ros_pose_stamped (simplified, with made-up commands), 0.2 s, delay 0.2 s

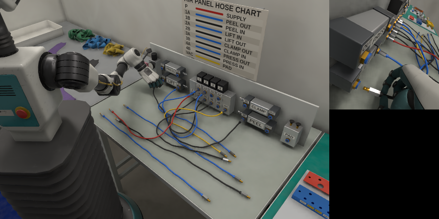R 546 -362 25, 17 -15 -97, -65 -76 1, 0, tips 18 38 106, 21 54 108, 6 45 63, -10 43 55, -22 42 50. Base. Camera -676 -570 854, 77 11 -63, 8 -99 -7
pose: {position: {x: 0.5455, y: -0.3617, z: 0.0255}, orientation: {x: 0.933, y: -0.342, z: 0.104, w: 0.041}}
gripper: {position: 0.0000}
thumb: {thumb_x: 0.0175, thumb_y: 0.0384, thumb_z: 0.1064}
index: {index_x: 0.0208, index_y: 0.0543, index_z: 0.1083}
middle: {middle_x: 0.0064, middle_y: 0.0455, middle_z: 0.0626}
ring: {ring_x: -0.0098, ring_y: 0.0434, ring_z: 0.0552}
little: {little_x: -0.0219, little_y: 0.0418, little_z: 0.0505}
base: {forward: 0.0000, left: 0.0000, turn_left: 0.000}

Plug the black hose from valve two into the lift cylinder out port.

pose: {position: {x: 0.5534, y: -0.3654, z: 0.0259}, orientation: {x: 0.924, y: -0.367, z: 0.103, w: 0.044}}
thumb: {thumb_x: 0.0187, thumb_y: 0.0507, thumb_z: 0.0992}
index: {index_x: 0.0208, index_y: 0.0422, index_z: 0.1010}
middle: {middle_x: 0.0064, middle_y: 0.0455, middle_z: 0.0627}
ring: {ring_x: -0.0102, ring_y: 0.0434, ring_z: 0.0553}
little: {little_x: -0.0222, little_y: 0.0417, little_z: 0.0508}
